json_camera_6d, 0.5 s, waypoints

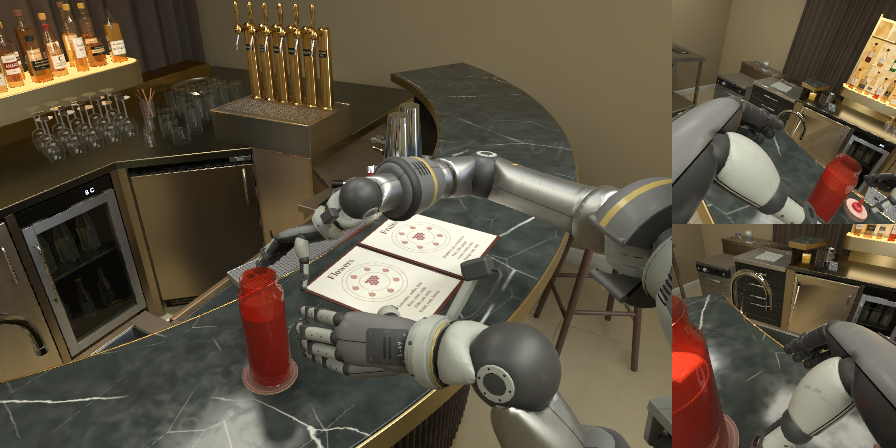R -100 95 938, -30 95 0, -86 -27 44, 81, tips 13 -10 103, 18 89 104, 4 90 106, -10 90 103, -23 88 86. L 14 100 582, -20 -4 98, 98 -2 20, 81, tips 13 10 103, 18 -89 104, 3 -89 105, -11 -90 102, -24 -88 86. Camera 1786, -5 -87 -50
{"right": {"position": [-0.100, 0.095, 0.938], "rotation": [-0.415, -0.130, -0.900, -0.858, -0.274, 0.435], "gripper": 0.081, "thumb": [0.013, -0.010, 0.103], "index": [0.018, 0.089, 0.104], "middle": [0.004, 0.090, 0.106], "ring": [-0.010, 0.090, 0.103], "little": [-0.023, 0.088, 0.086]}, "left": {"position": [0.014, 0.100, 0.582], "rotation": [-0.009, -0.999, -0.039, 0.979, -0.017, 0.201], "gripper": 0.081, "thumb": [0.013, 0.010, 0.103], "index": [0.018, -0.089, 0.104], "middle": [0.003, -0.089, 0.105], "ring": [-0.011, -0.090, 0.102], "little": [-0.024, -0.088, 0.086]}}

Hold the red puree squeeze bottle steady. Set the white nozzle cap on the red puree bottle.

{"right": {"position": [-0.132, 0.099, 1.008], "rotation": [-0.257, 0.438, -0.862, -0.966, -0.097, 0.239], "gripper": 0.081, "thumb": [0.013, -0.010, 0.103], "index": [0.018, 0.090, 0.104], "middle": [0.004, 0.090, 0.106], "ring": [-0.010, 0.090, 0.103], "little": [-0.023, 0.088, 0.086]}, "left": {"position": [-0.095, 0.143, 0.732], "rotation": [-0.168, -0.985, 0.031, 0.968, -0.159, 0.196], "gripper": 0.081, "thumb": [0.013, 0.010, 0.103], "index": [0.018, -0.089, 0.104], "middle": [0.003, -0.089, 0.105], "ring": [-0.011, -0.090, 0.102], "little": [-0.024, -0.088, 0.086]}}
